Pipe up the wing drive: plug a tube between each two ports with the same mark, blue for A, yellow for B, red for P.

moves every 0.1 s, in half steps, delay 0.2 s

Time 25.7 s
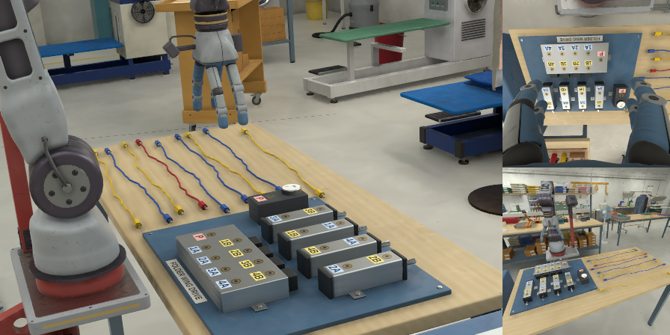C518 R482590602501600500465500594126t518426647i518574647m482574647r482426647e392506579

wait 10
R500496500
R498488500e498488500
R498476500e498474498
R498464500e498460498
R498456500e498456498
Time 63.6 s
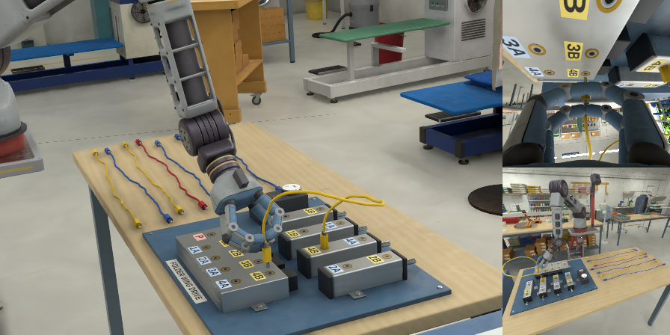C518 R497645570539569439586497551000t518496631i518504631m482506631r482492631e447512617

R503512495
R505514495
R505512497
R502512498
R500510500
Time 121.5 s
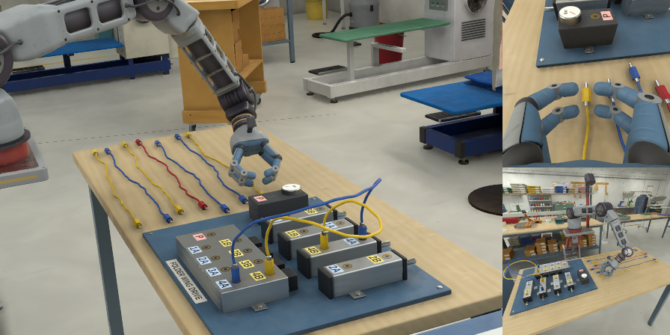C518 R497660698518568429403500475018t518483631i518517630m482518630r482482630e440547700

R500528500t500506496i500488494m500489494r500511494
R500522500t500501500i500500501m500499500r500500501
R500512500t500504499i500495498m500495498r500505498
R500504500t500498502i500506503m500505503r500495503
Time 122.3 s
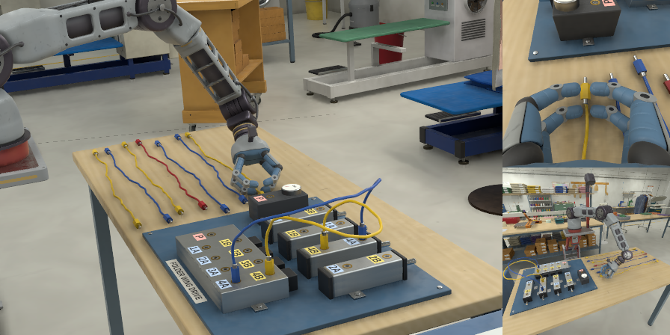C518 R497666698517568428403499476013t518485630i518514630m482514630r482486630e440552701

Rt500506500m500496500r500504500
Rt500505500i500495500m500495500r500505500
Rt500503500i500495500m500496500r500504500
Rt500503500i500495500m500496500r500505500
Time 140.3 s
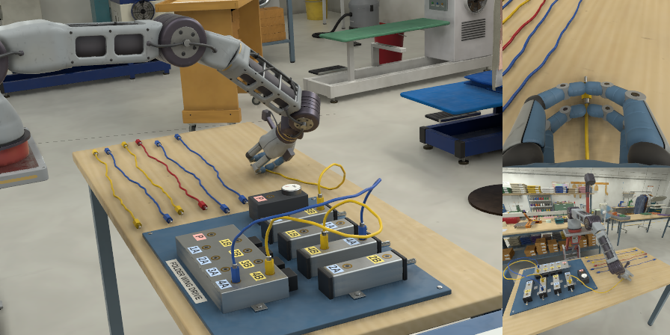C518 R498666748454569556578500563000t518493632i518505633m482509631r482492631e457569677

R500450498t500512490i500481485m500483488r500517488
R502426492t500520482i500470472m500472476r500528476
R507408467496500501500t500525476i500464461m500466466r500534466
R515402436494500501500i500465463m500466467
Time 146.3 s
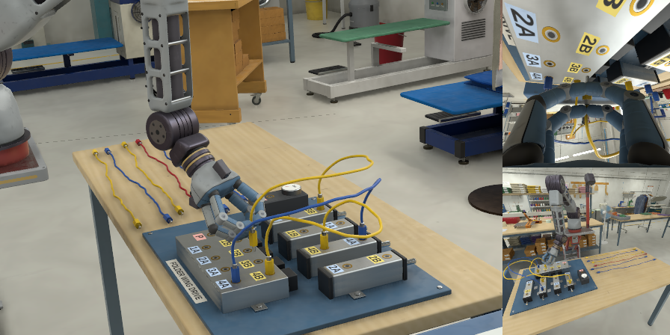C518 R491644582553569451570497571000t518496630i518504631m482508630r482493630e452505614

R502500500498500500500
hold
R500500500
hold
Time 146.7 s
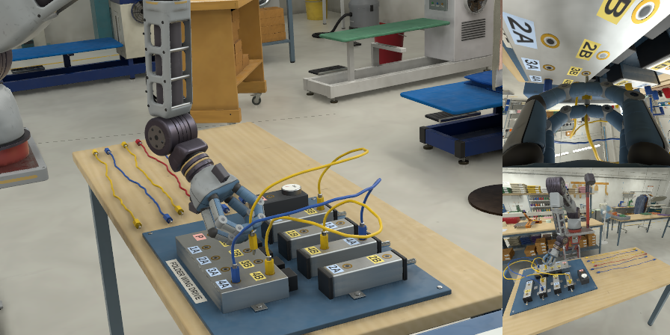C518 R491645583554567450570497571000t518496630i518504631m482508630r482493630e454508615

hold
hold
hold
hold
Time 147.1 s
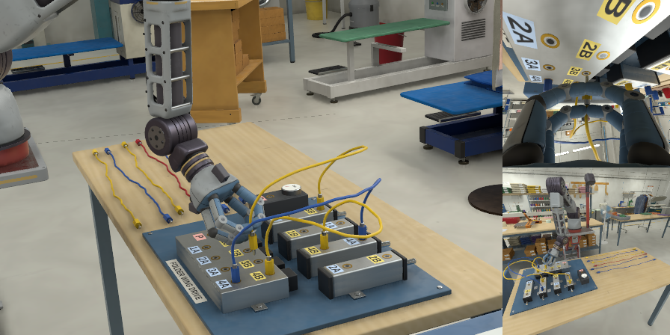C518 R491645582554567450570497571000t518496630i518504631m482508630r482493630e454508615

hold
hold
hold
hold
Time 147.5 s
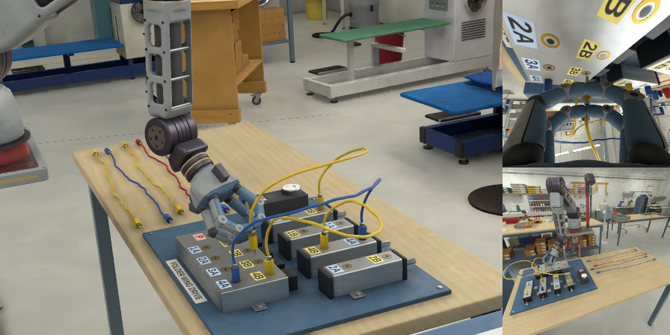C518 R491645582554567450570497571000t518496630i518504631m482508630r482493630e454508615

hold
R506508493
R511514486
R511516488
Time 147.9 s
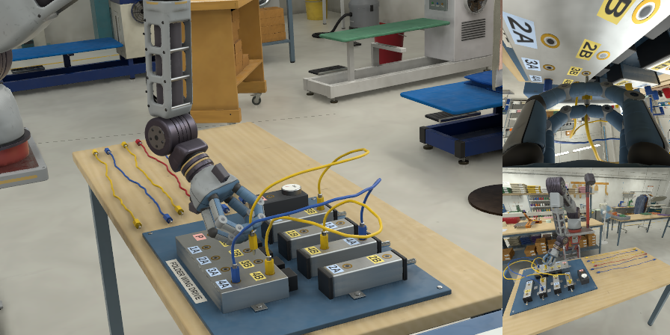C518 R491645582554567450570497571000t518496630i518504631m482508630r482493630e454508615

R506512493
R502510498
R500510500
hold
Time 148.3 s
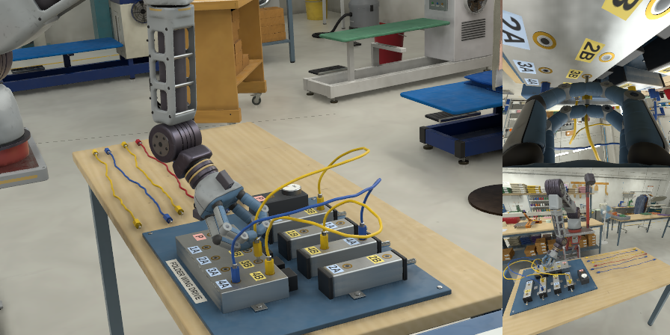C518 R493648580554567450570497571000t518496630i518504631m482508630r482493630e455511613

hold
hold
hold
R502506502495500503500
R501510504491500506500
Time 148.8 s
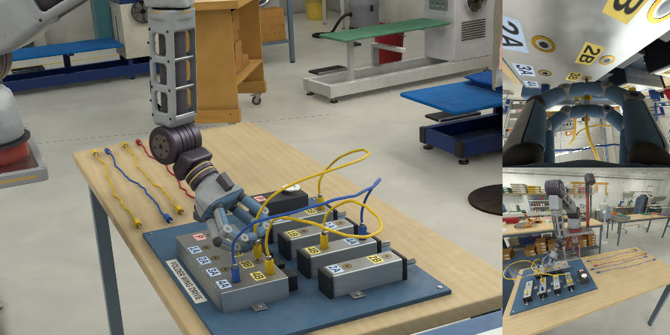C518 R493649580554567450570497571000t518496630i518504631m482508630r482493630e456512613

R501518504491500506500
R500526502
R500528500m500466468
R498532500r500534468
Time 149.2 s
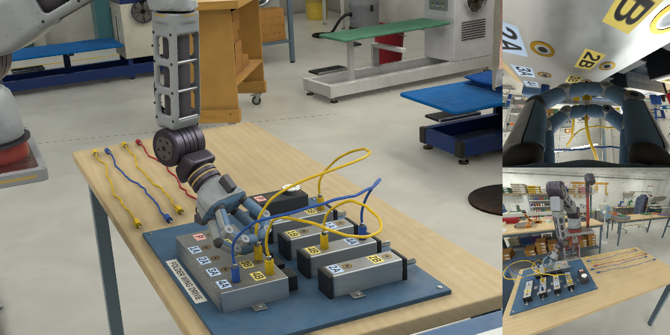C518 R494651581553566446570503572000t518496630i518504631m482508629r482493630e457515615

R501526496
R503522495m500466470r500534469
R500510498r500534470
R498498502
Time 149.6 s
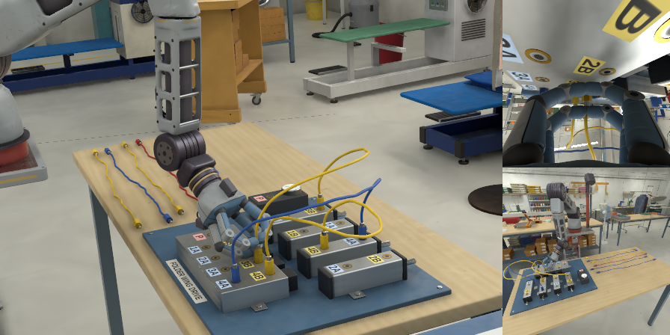C518 R494652581553565446570502571000t518496630i518504631m482508628r482492628e458517615

R498494502
R498494500m500466468r500534468
Rr500534467
Rr500534466
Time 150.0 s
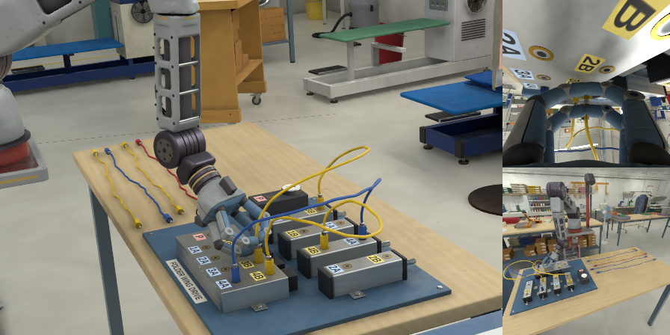C518 R493652581552566446570503572000t518496630i518504631m482507630r482492630e458515615

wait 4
Rt500521481i500468468m500469471r500531471
Rt500506493i500485486m500485487r500515487
R500500500t500489500i500510498m500508498r500493498
Rt500481501i500520500m500517500r500484500
Rm500519501r500481501
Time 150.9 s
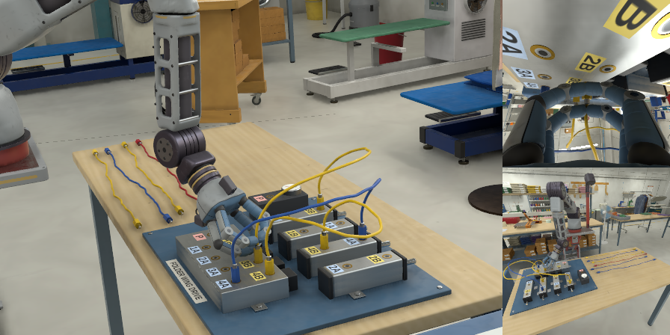C518 R493651581552566446570503571000t518495630i518504631m482507630r482492631e457515615

R500500500m500513502r500487502
Rm500504501r500496501
hold
Rm500499500r500501500
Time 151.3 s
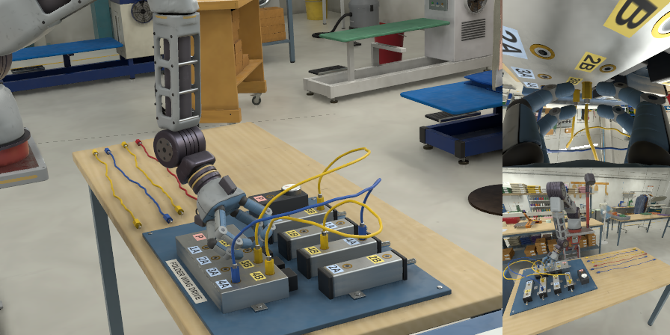C518 R493651581552566446570503571030t518477631i518522631m482524630r482476630e457515615

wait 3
R494494507
R482480517
R470462528
R457446540
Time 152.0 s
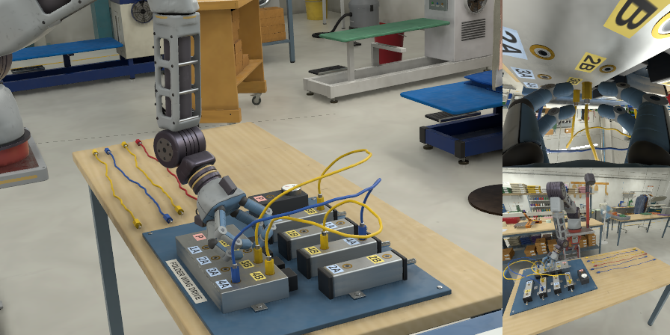C518 R493651581552566446570503571032t518476631i518524631m482525631r482476631e457515616

R447434550499502506500
R437426557497506516500
R435422560493510523500
R434422562492512529500
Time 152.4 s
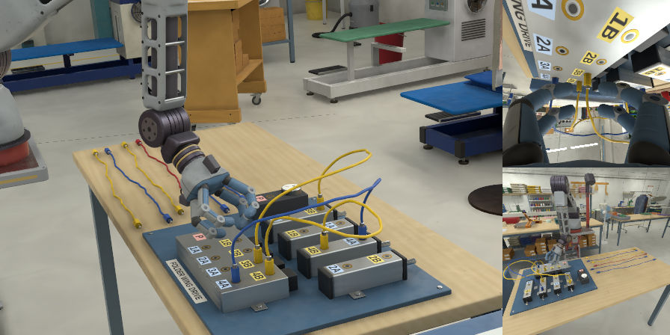C518 R485641589551567446570504571032t518476631i518524631m482525631r482476631e452504623

R437426560492512531500
R438430561494510531500
R448438563491502533500
R460444567488492536500
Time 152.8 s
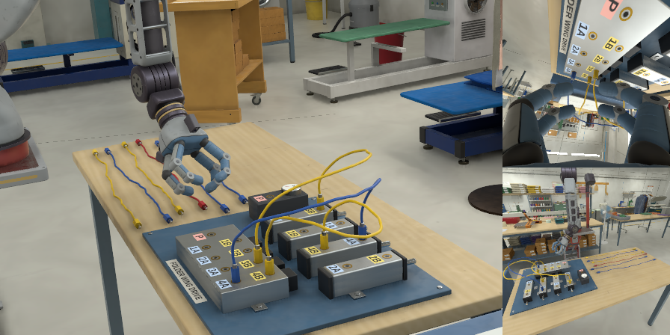C518 R471625601535572440573520566032t518476631i518524631m482524631r482476631e437486638

R475458572486480540500
R491470576485468544500
R504488578486456548500
R514504580486450550500
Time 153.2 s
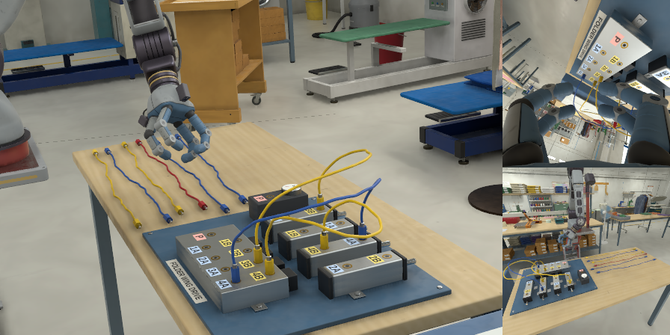C518 R462614615520573435562542567032t518476631i518524631m482524631r482476631e423477647

R520520584483444552500
R523530584483442554500
R524530582483442554500
R526530583483444552500
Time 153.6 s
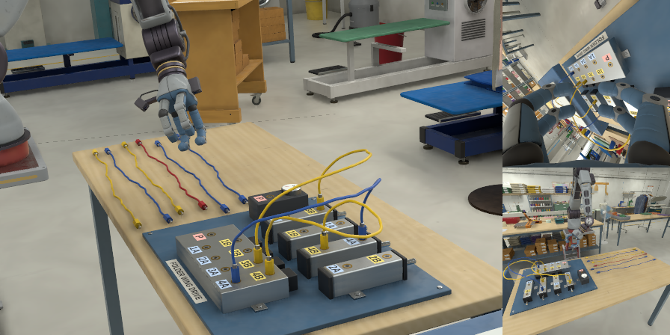C518 R464614633518572433511566574032t518476631i518524631m482524631r482476631e424482661

R527528585483444552500
R529528586485444552500
R530526584485444552500
R530528582485446552500
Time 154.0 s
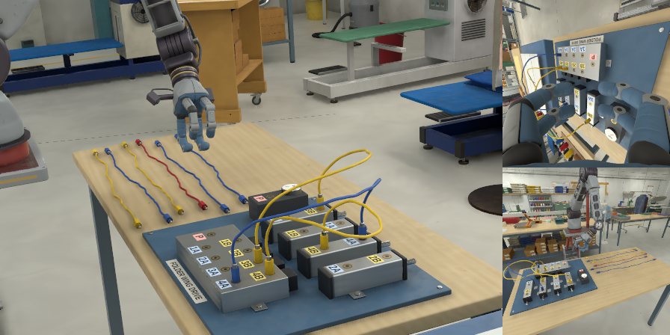C518 R469620649518571432464569563032t518476631i518524631m482524631r482476631e426488671

R530534582486448550500
R529544577486452548500
R526554571487456542500
R526560564488460538500
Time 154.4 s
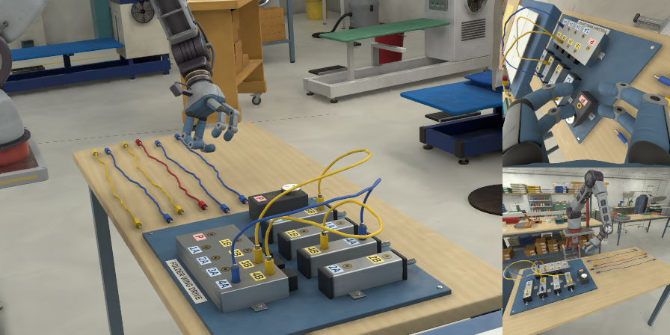C518 R476627668518570431419550530032t518476631i518524631m482524631r482476631e430501684

R521562557489464534500
R520562551492468531500
R519562547492472527500
R518560542493474525500
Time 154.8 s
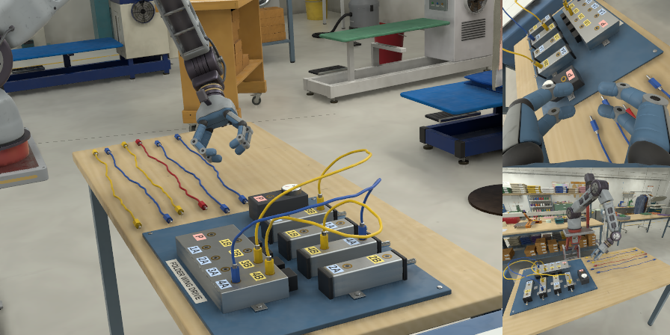C518 R481639681518569430404527502032t518476631i518524631m482524631r482476631e434516693

R516558540493476523500
R513554537494478521500
R512548533494482517500
R509536524497486514500
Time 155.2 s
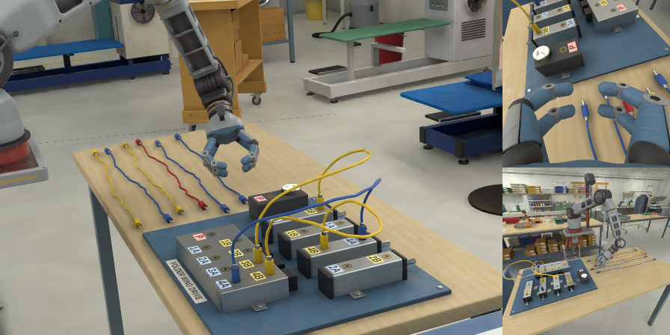C518 R484651689518568429402509483032t518476631i518524631m482524631r482476631e436530699

R505522515498492508500
R503510507499496504500
hold
hold
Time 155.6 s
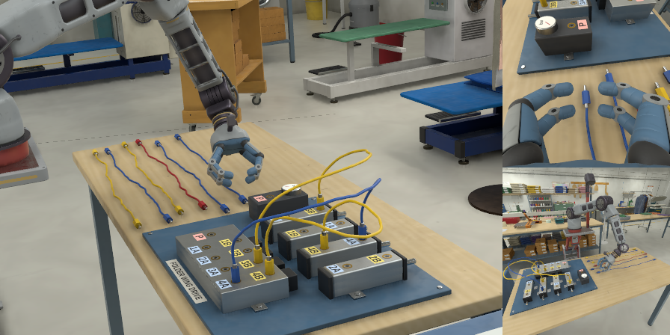C518 R486658694518568429403500475032t518476631i518524631m482524631r482476631e436536701

hold
R498514500500492498500t500502500i500498500m500498500r500502500
R498526498500484498500t500505500i500495500m500495500r500505500
R498530498500486500500i500495500m500495500r500505500
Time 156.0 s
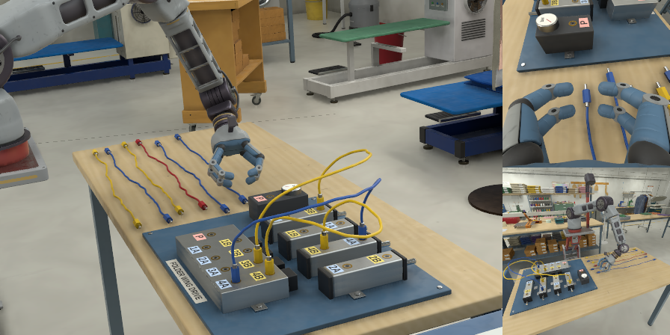C518 R486658694518568429403500475032t518476631i518524631m482524631r482476631e436537701

R500524500t500504500i500495500m500495500r500505500
R500520502i500495500m500495500r500505500
R500518500t500502500i500495500m500495500r500505500
R500514500t500503500i500495500m500495500r500505500
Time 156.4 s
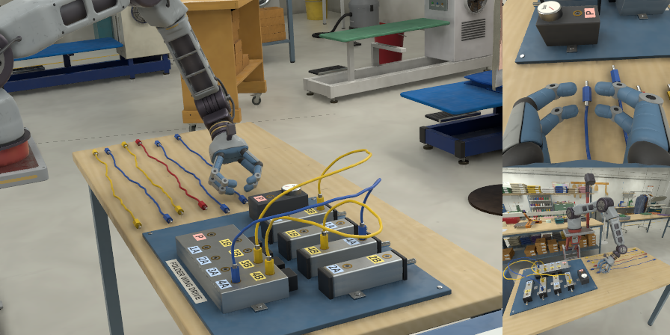C518 R486663694524568431406500467022t518481631i518519631m482519631r482481631e436539702

R500510500t500504500i500495500m500495500r500505500
Rt500504500i500495500m500495500r500505500
Rt500504499i500495500m500495500r500505500
Rt500504499i500495500m500495500r500505500
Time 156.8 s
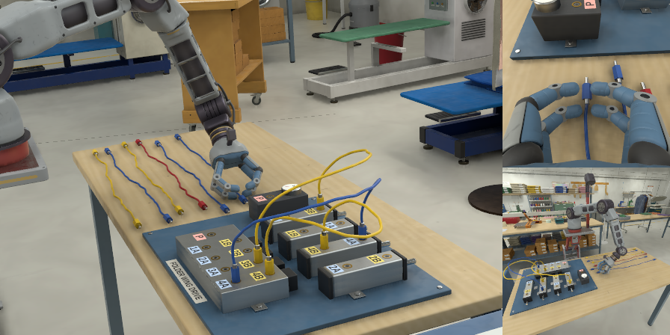C518 R486666694524568431406500467013t518484631i518513631m482514631r482487631e436542703

Rt500504500i500495500m500495500r500505500
Rt500504500i500495500m500495500r500505500
Rt500504500i500494500m500494500r500506500
Rt500505500i500494500m500494499r500506499
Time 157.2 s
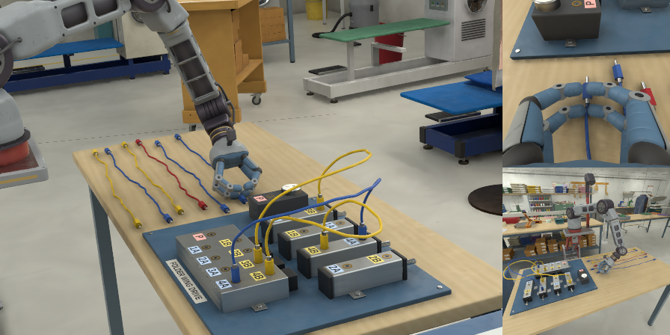C518 R486666694524568431406500467002t518489631i518507631m482509631r482491631e436542703

Ri500495499m500498498r500502498
R500502498t500506499r500501498
R500492498t500506498
R498478498t500507498m500498499
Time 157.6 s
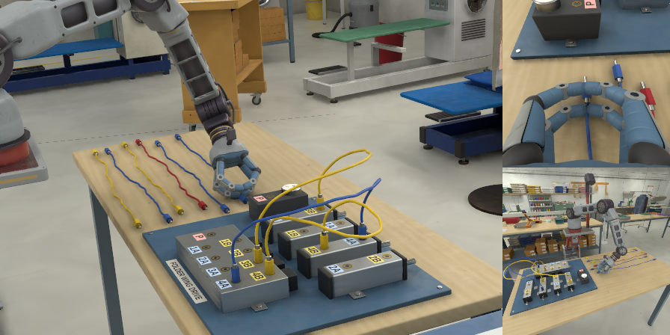C518 R486666694524568431406500467000t518492632i518504633m482508632r482492632e436542703

R500452500t500504496i500492495m500495497r500505497
R501428496501504496500t500512490i500480485m500483488r500518488
R503400484507514485500t500520482i500469471m500472476r500529476
R505386466512526472500t500525476i500464460m500466466r500534466
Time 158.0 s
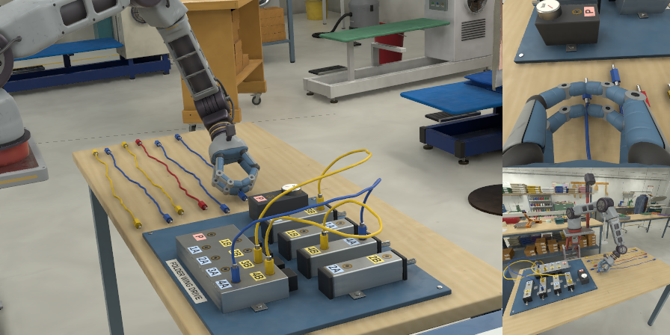C518 R486661694524568431406500467000t518494633i518506633m482509631r482491631e436538702

R508378451517538459500
R510382443521546449500i500464462m500466467r500534467
R511394439523552446500
R511412439524554444500
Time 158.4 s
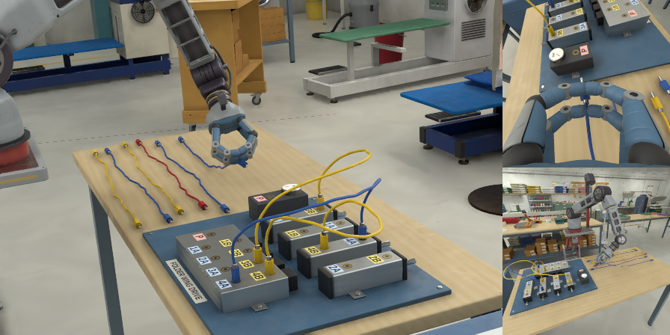C518 R487636686526569433404525488000t518495631i518504631m482507630r482493630e431511691

R512436439524554444500
R512456441526554444500
R514478442526554444500
R516494444526554444500
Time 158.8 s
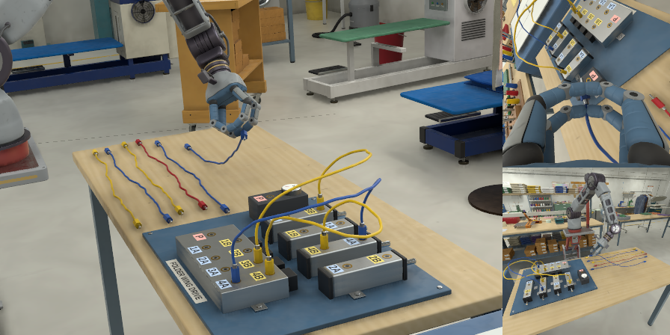C518 R489619674529570435424558529000t518495631i518504631m482508630r482493630e429497680

R518504444527556446500
R519506447530556445500
R519508447530554445500
R521510447529554447500
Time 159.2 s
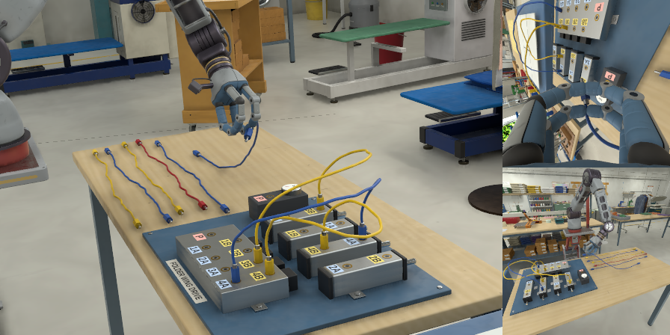C518 R492618664531571436462571560000t518495631i518504631m482508630r482493630e430494674

R523510448529554447500
R525508448531556447500
R525508448531556447500
R527512448531554449500
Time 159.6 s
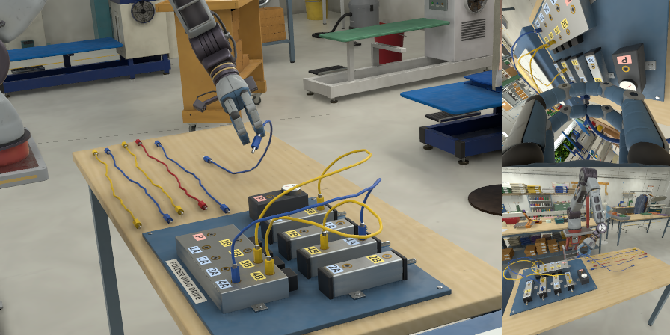C518 R497620653534571439515560578000t518495631i518504631m482507630r482493630e434493668

R528524453530550453500
R528536455530548455500
R525554460526542461500
R521568466521536466500
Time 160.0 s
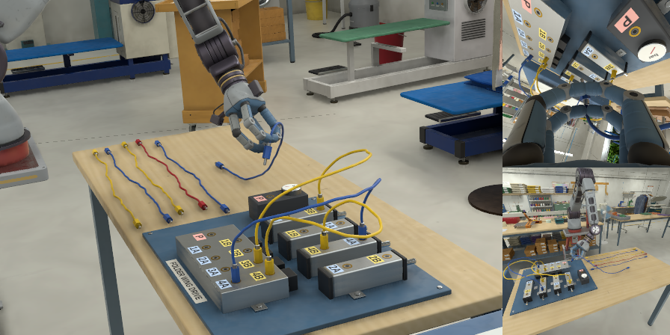C518 R503624641536572441566525571000t518495631i518504631m482507630r482493630e440496660

R515574475517528475500
R510570482512520482500
R506554489506510489500
R505538495503506495500
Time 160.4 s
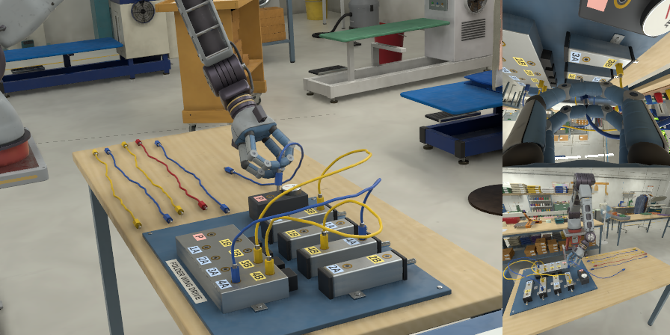C518 R507636635538572442583501556000t518495631i518504631m482507630r482493630e446504658

R502518498503502496500
R500508500
hold
R500500500
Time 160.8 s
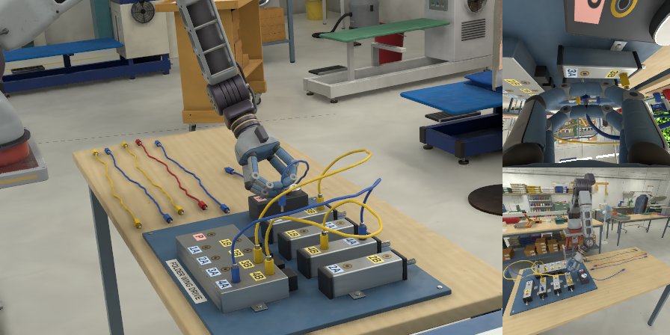C518 R508644633539572442586495551000t518495631i518504631m482507630r482493630e451511658

hold
hold
R505508503
R511514504
R510516502
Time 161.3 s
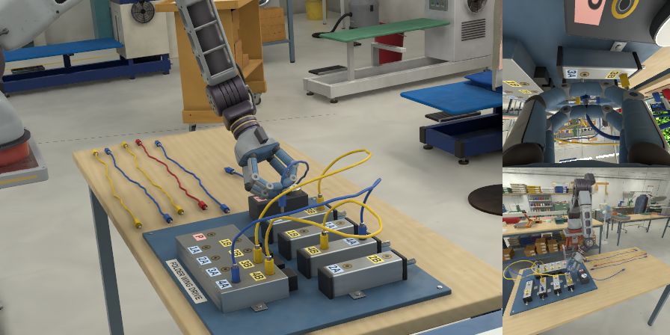C518 R508645633539572443586495551000t518495631i518504631m482507630r482493630e451511658

R505512497
R500510498
R500510500
R500506502
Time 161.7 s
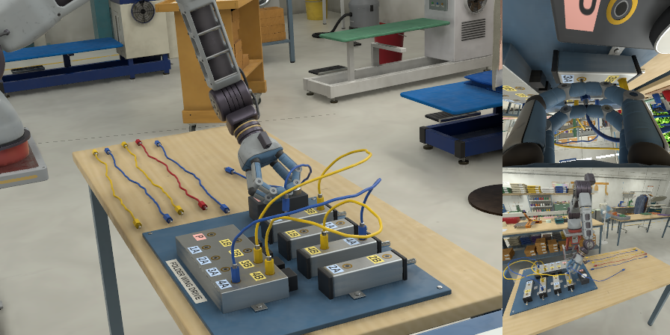C518 R509648633539572443586495551000t518495631i518504631m482507630r482493630e452514659

hold
hold
hold
hold
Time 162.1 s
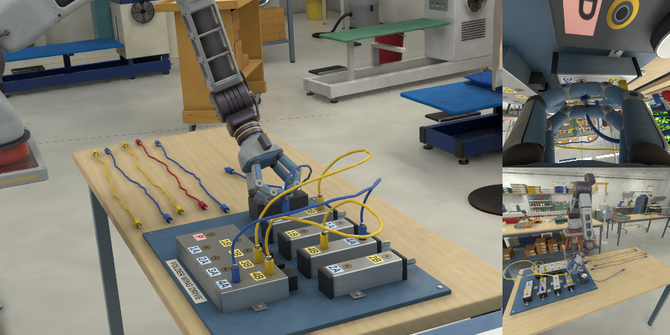C518 R509648634539572443586495552000t518495631i518504631m482508630r482493630e453514659

R498502491520500494500
R495504485535500489500
R493514484528502492500
R497526495
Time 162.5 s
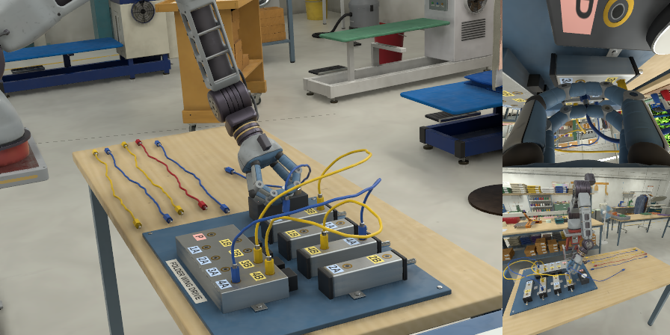C518 R509648633541575449585488551000t518495631i518504631m482508630r482493630e453513657

R498530500
R500532500r500533468
R502528498m500466469r500533469
R503524495m500466470r500533470
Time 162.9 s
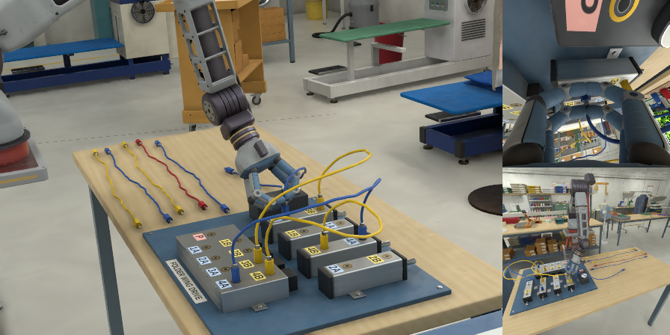C518 R509651632544577454585481549000t518495631i518504631m482508628r482493628e453512653

R500510498m500466472r500534472
R498496502
R498494502m500466471r500534471
R500494500m500466468r500534468
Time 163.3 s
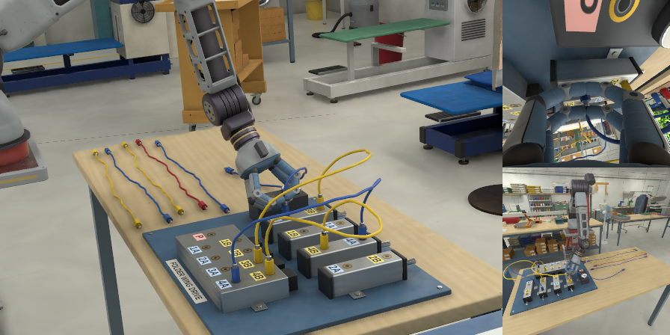C518 R509650632543578454585482549000t518495631i518504631m482507630r482492629e453512653

R500496498m500466467r500534467
hold
hold
hold
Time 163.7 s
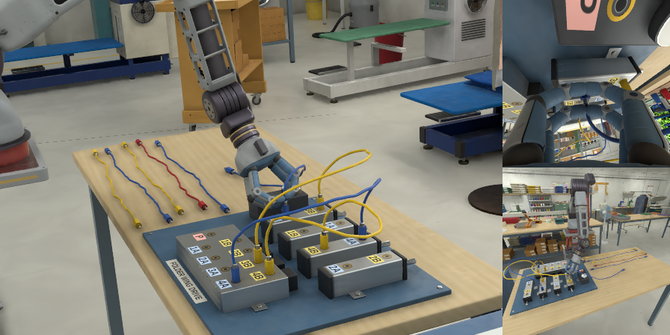C518 R509650632543578455585482549000t518495631i518504631m482507630r482493630e453511653

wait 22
R500500500t500522480i500467466m500469470r500532470
Rt500509490i500483483m500483485r500517485
R500502500t500490498i500508496m500506497r500494497
R498500502t500481501i500520499m500516500r500484500
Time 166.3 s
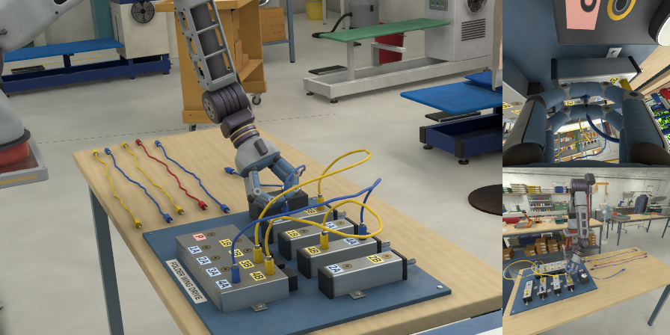C518 R509650632543578455585482549000t518495630i518504631m482507630r482492630e453511653

R489486512m500519501r500481501
R478468528m500517502r500486502
R466452544t500497500i500506501m500512501r500495501
R454440556
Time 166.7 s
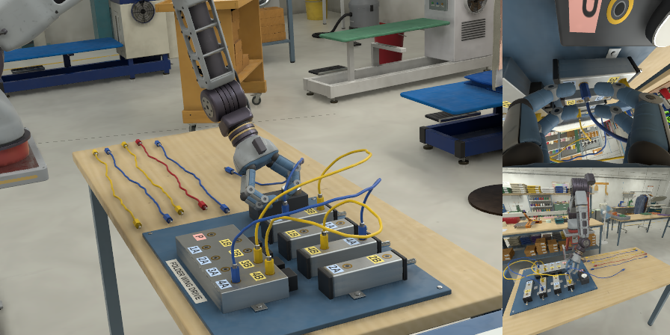C518 R507647634543578455585481549029t518477631i518522630m482524630r482476630e451508654

R444428566m500502500r500501500
R436424573502500502500m500496500r500501500
R433424578501500504500m500494500
R434432582502502509500
